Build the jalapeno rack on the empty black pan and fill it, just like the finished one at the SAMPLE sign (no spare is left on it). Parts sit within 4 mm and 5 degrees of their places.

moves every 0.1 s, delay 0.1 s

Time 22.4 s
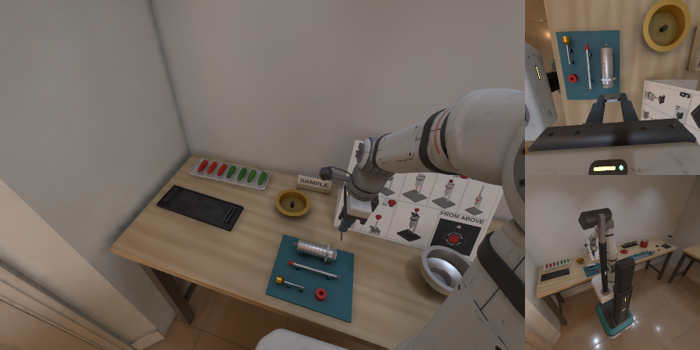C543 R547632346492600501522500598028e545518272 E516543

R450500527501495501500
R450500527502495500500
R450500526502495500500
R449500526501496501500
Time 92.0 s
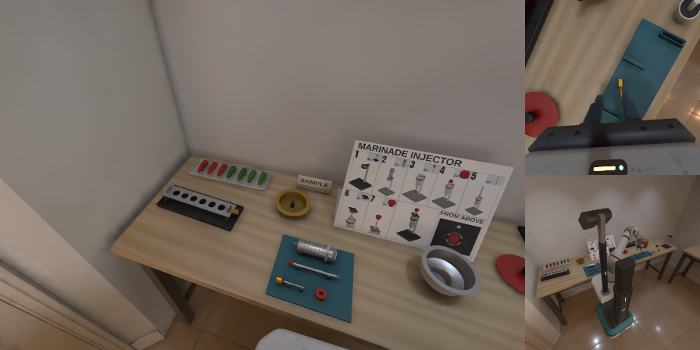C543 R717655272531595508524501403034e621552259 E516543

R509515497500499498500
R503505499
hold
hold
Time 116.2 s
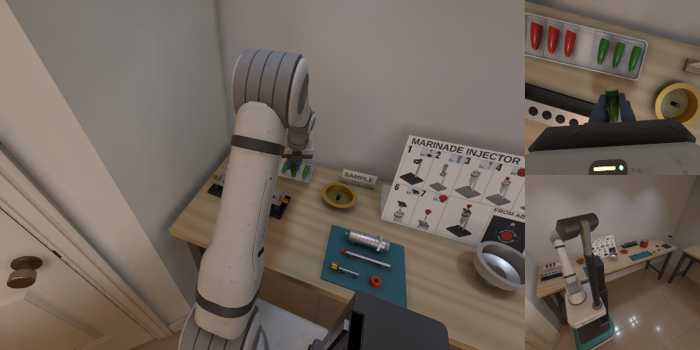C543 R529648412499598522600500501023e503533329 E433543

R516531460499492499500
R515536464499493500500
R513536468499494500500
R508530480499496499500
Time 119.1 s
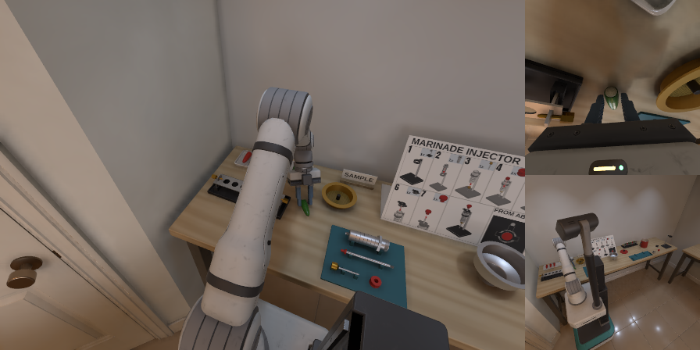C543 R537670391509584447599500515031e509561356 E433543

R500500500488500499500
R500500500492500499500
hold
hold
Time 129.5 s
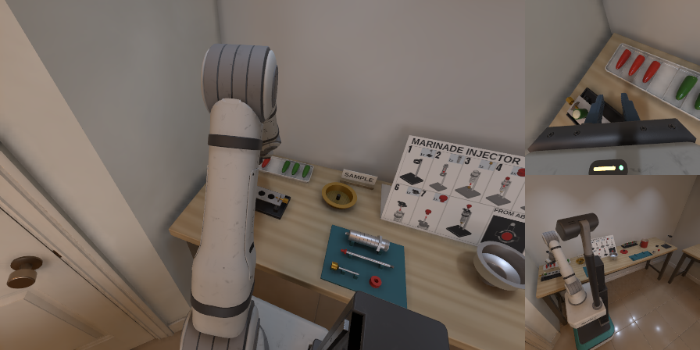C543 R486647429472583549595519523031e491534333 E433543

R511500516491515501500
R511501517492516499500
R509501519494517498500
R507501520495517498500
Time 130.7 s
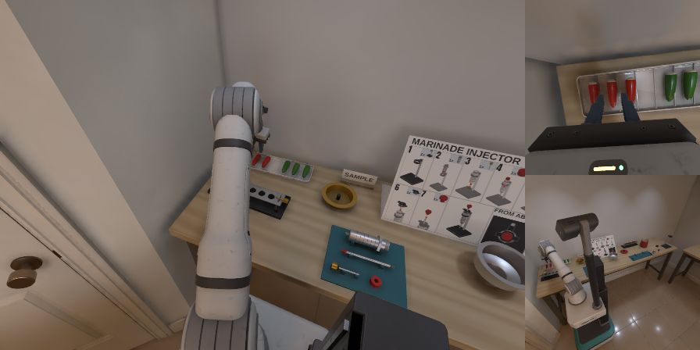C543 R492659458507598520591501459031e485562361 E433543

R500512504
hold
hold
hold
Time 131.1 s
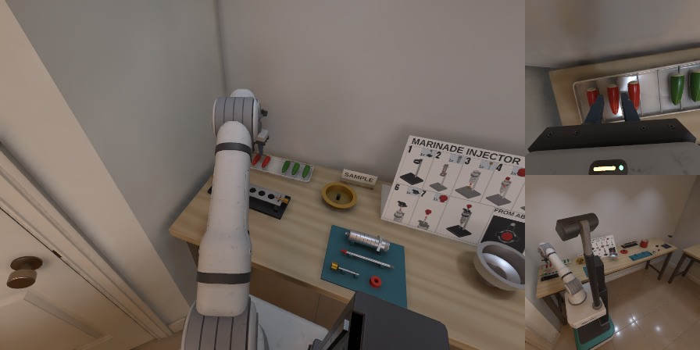C543 R492662459508598518591500458031e485566363 E433543

hold
hold
hold
hold
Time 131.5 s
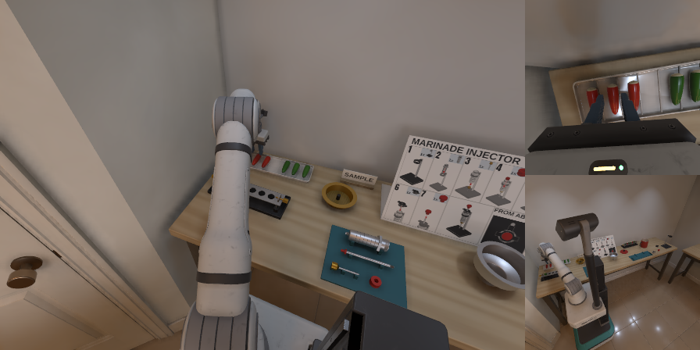C543 R492662459508598518591500458031e485566363 E433543

hold
hold
hold
hold
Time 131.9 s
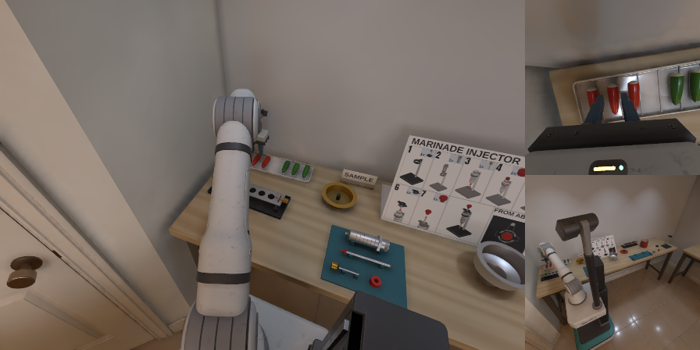C543 R492662459508598518591500458031e485566363 E433543

hold
hold
hold
hold
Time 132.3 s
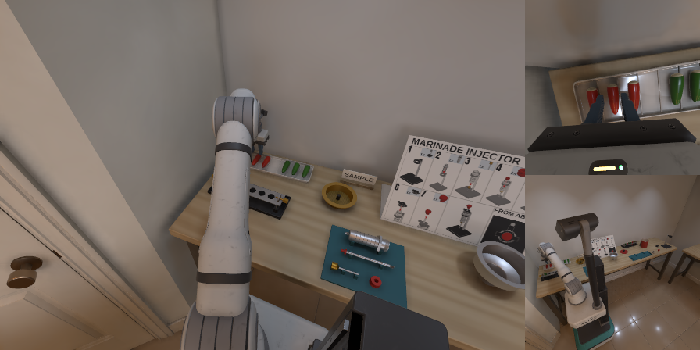C543 R492662459508598518591500458031e485565363 E433543

hold
hold
hold
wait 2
R500503500
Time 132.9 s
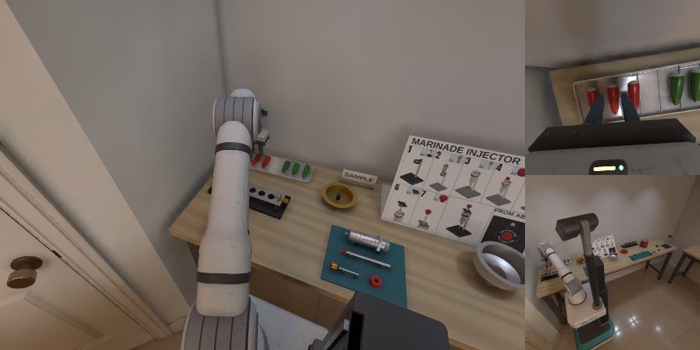C543 R492662459508598518591500458031e485565363 E433543

R501507501
R501512501499499500500
R501516500
R500517500
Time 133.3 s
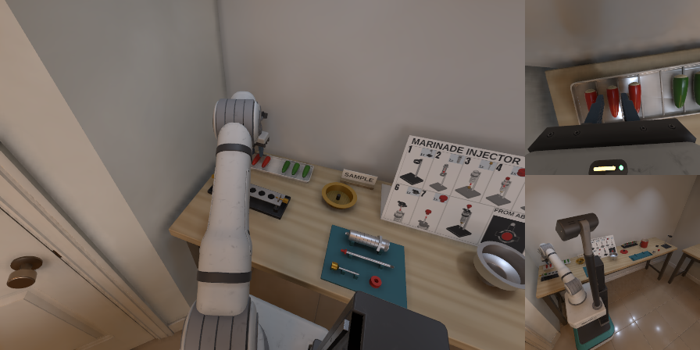C543 R492666459508598518591500458031e485568365 E433543

R500514500
R500509500
hold
hold
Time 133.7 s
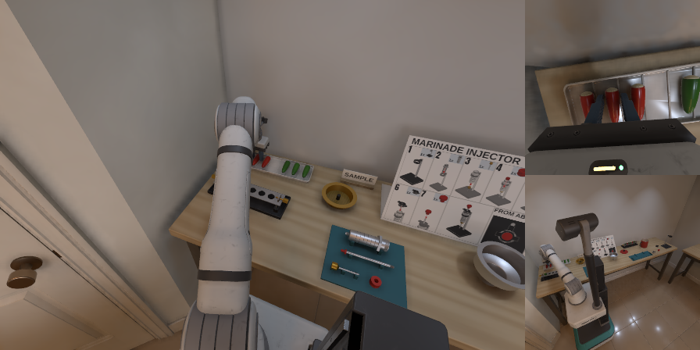C543 R492671459508598518591500458031e485570366 E433543

R500499499500500500497
hold
hold
R500500500500500500497
hold
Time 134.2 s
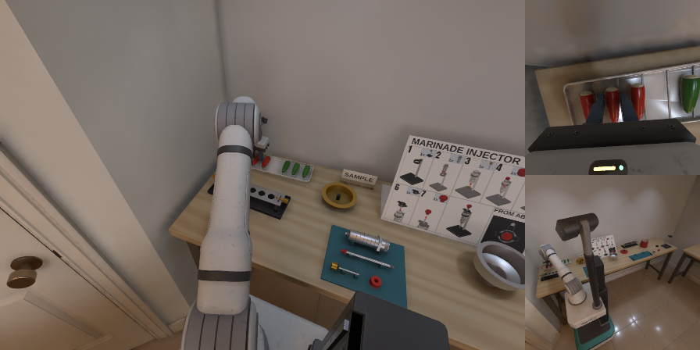C543 R492671459508598518591500458025e485570366 E433543

R500499500500500500497
hold
R500500500500500500497
R500500500
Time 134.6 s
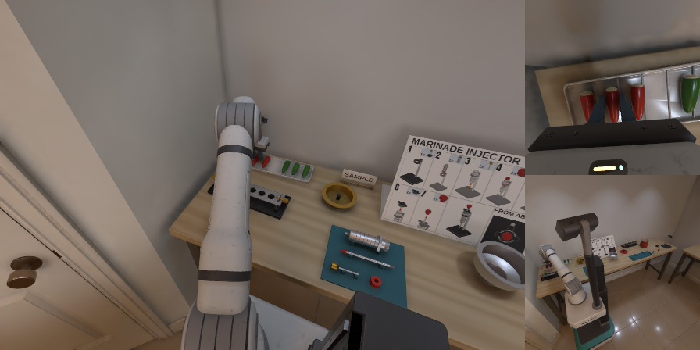C543 R492671459508598518591500458022e485570366 E433543

hold
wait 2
R500494500
R501486499
R504478494500499500500
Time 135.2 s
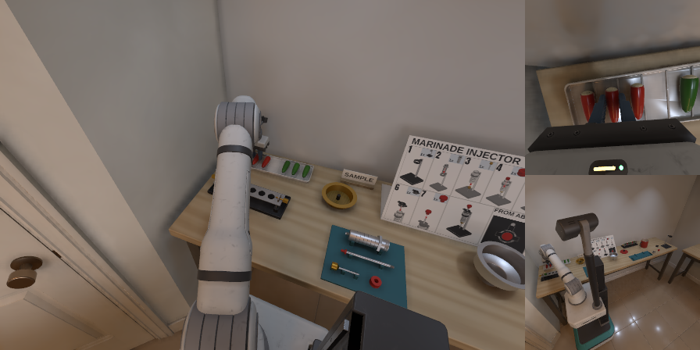C543 R492668459508598518591500459022e485569365 E433543

R509473487500497500500
R516470477500495500500
R521470468500493500500
R524472464500491500500
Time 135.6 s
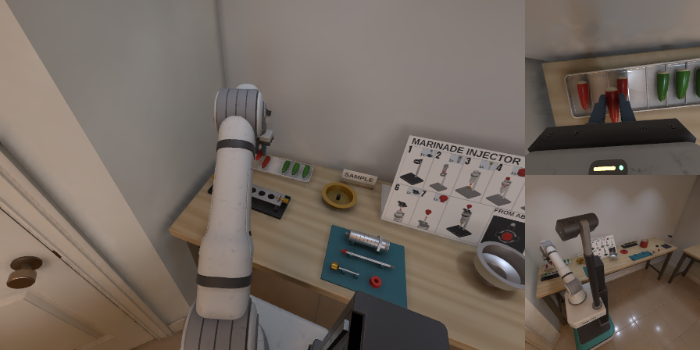C543 R498656450507598519594500465022e488555356 E433543

R525475462500491500500
R525482461500491500500
R526489460499490499500
R528495458499489500500
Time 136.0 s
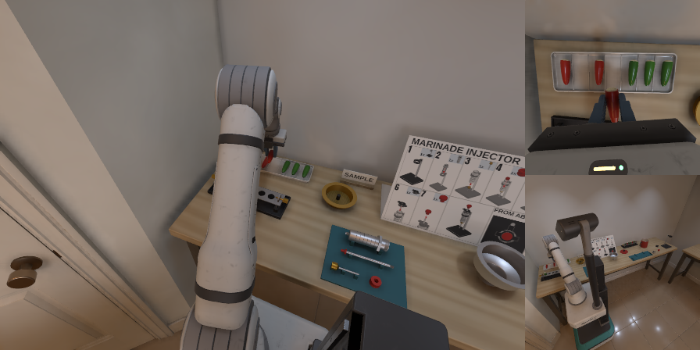C543 R510648433505598520598500479022e494542343 E433543

R529499458499488500500
R528501457500488500500
R527505458500489500500
R526512460499490500500
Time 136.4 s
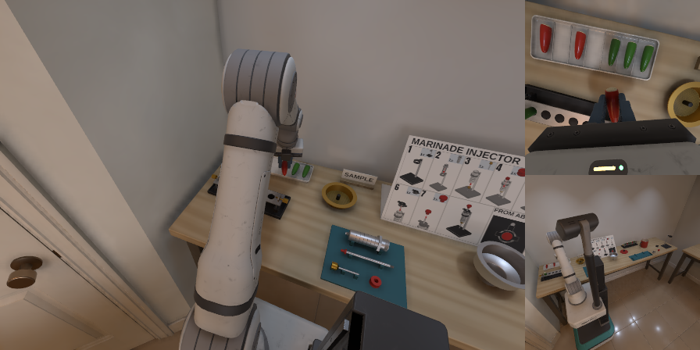C543 R522648415501598520600500496022e499534332 E433543

R525520463499491499500
R524526464500491499500
R523529465500492500500
R521530469500493500500
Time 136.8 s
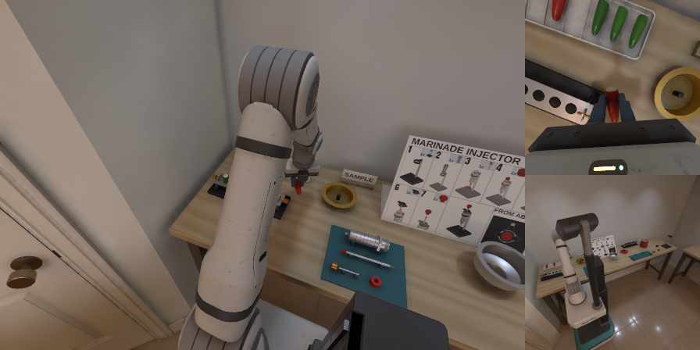C543 R533658399498598520600500510022e506534328 E433543

R517530475499494500500
R510525485
R504519495
R500513499
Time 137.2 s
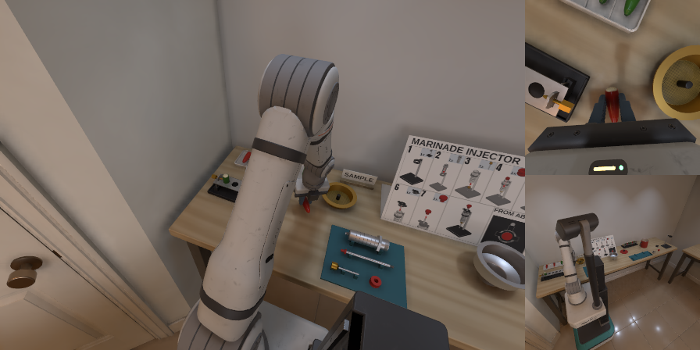C543 R537669392497598519599500515022e512537331 E433543

R499507500
hold
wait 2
R500500500500500500509
hold
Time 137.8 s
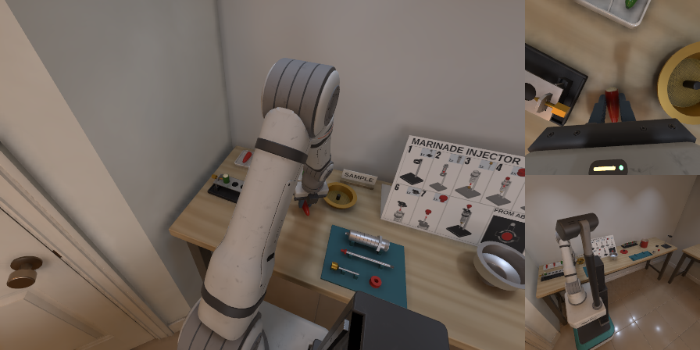C543 R537671391497598519599500515022e513538332 E433543

hold
hold
R500499500499499500500
R500499500495499499500
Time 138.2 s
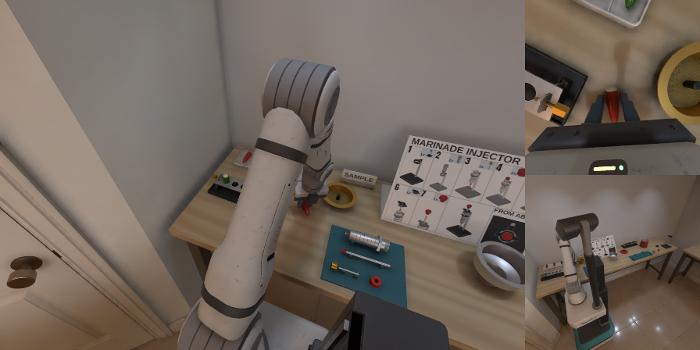C543 R537671391497598519599500515031e513538332 E433543

R499500500490500498500
R499500500486500498500
R500499500483500498500
R501499499482500497500
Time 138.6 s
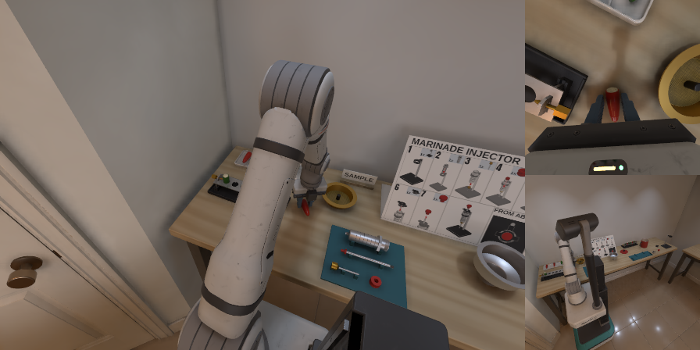C543 R537671391499600503599500516031e511542337 E433543

R501499500482500497500
R500499499482500497500
R500499499483500497500
R500499500483500497500
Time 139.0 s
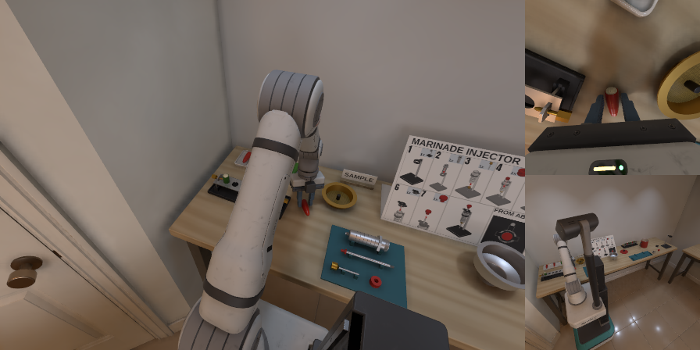C543 R537671391504597476599500516031e510549345 E433543

R500499500483500497500
R500499499482500498500
R499499499482500498500
R500499500483500497500
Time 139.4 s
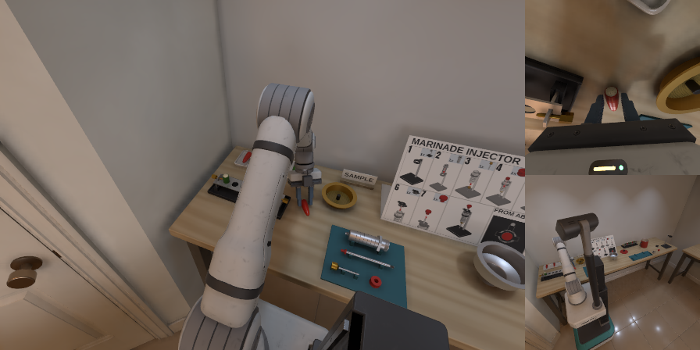C543 R537670391507587452599500516031e509559354 E433543

R500500500485500497500
R500500499488500498500
R500500499492500499500
hold
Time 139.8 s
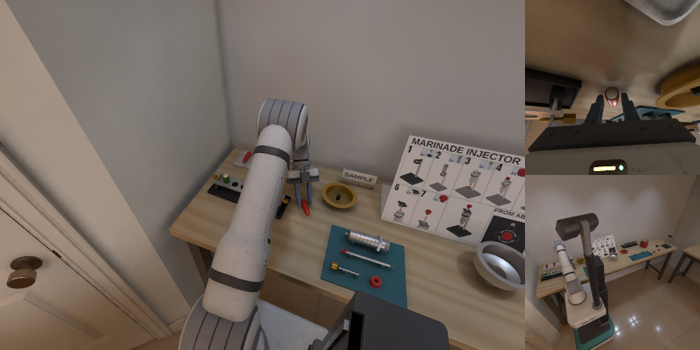C543 R537670391510575435599500516031e509568360 E433543

hold
R500499500
R500499500500500500497
hold
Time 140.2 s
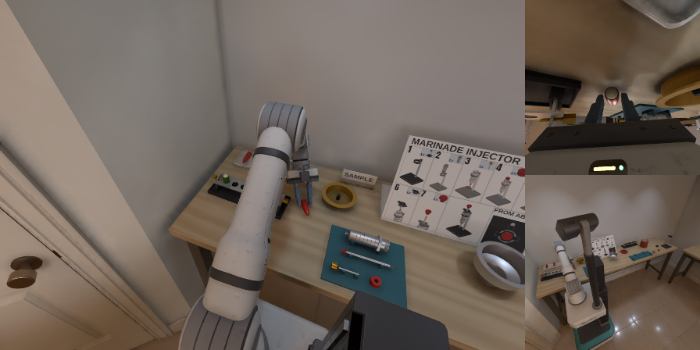C543 R537670391511574434599500516031e509568360 E433543

hold
R500500500500500500497
hold
R500500500500500500497
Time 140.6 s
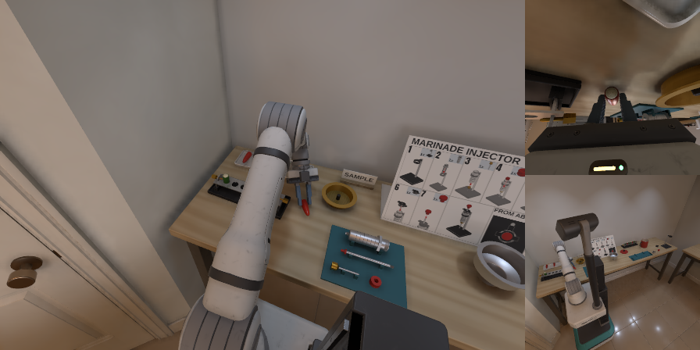C543 R537670391511574434599500516025e509568360 E433543

hold
R500500500500500500497
hold
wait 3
R500493500
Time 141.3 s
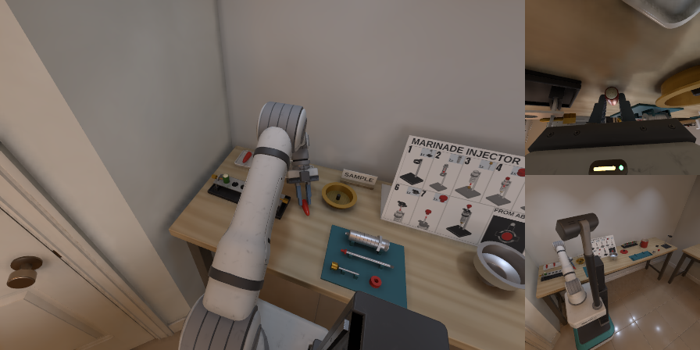C543 R537670391511574434599500516022e509568360 E433543

R499486500501500500500
R497480498504500501500
R494477496507498502500
R490479493511497502500
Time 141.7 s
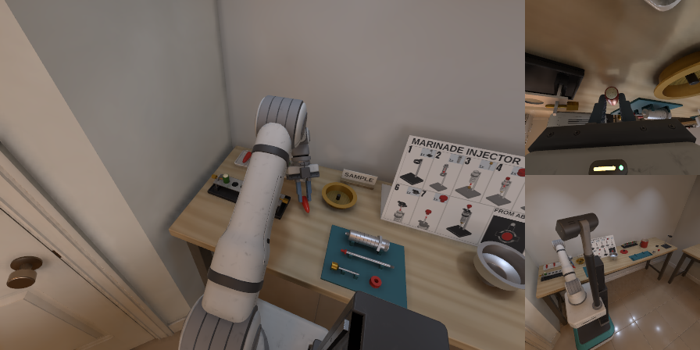C543 R536662390510578438599500517022e508560356 E433543

R485483491515496503500
R483484490517496504500
R484484490518496504500
R484484491518496503500
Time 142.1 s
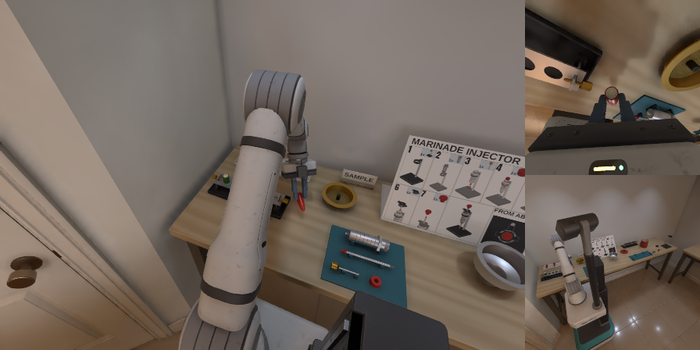C543 R530655386509591460597500523022e503542341 E433543

R484483491518496503500
R484483491517496504500
R484483491517496504500
R484483491517496504500
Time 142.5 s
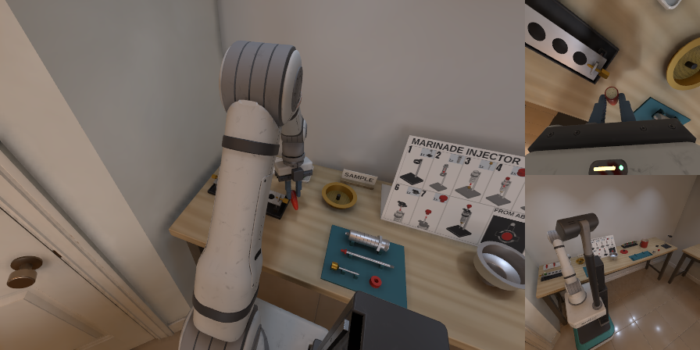C543 R522648382506599486596499529022e497529324 E433543

R484483491517496504500
R483483491517496504500
R479485491516496506500
R472489490512495510500
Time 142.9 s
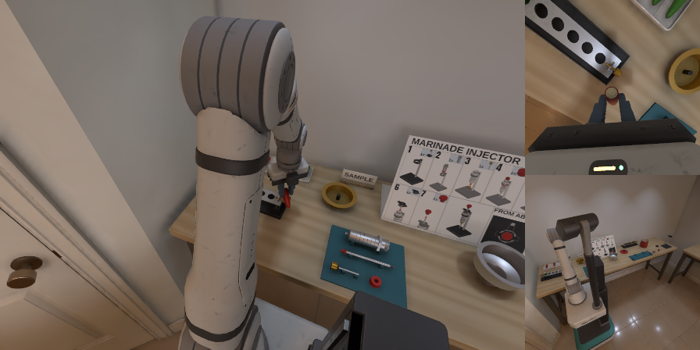C543 R515641378499599511594497534022e492521306 E433543

R467494491508494513500
R464497496507494514500
R462497503509494513500
R463497512513495511500
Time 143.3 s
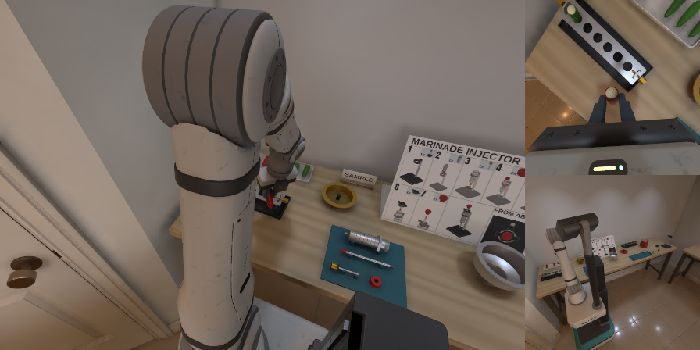C543 R500639376479595523590509542022e490519299 E433543

R466498520516495508500
R469501529516496506500
R470505536516496505500
R470508543516495505500
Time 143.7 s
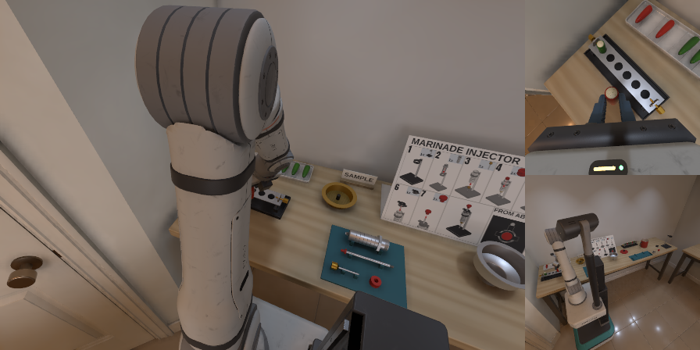C543 R486639388469585542586507550022e489520303 E433543

R471510547515495504500
R472512547514495504500
R474513543513496504500
R484516528509497503500
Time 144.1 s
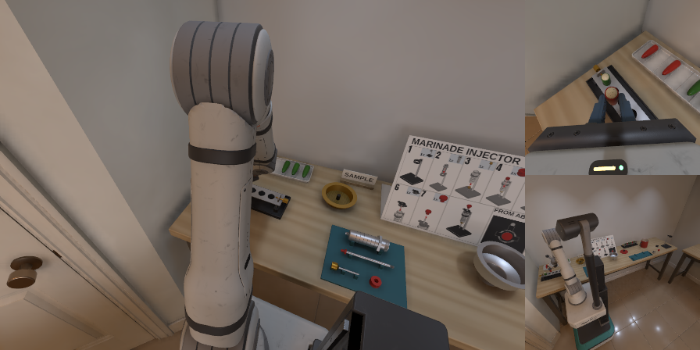C543 R474645406461573556583501556022e489526320 E433543

R493517512
R498511504
R499504501501500500500
hold
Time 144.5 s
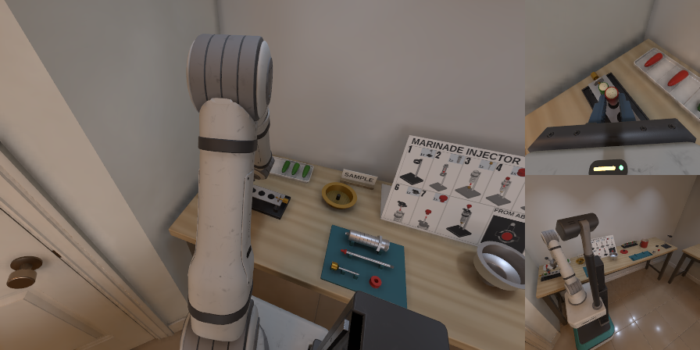C543 R472650409460571558582500557022e489529326 E433543

hold
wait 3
R499501501
R499503501
R500507500
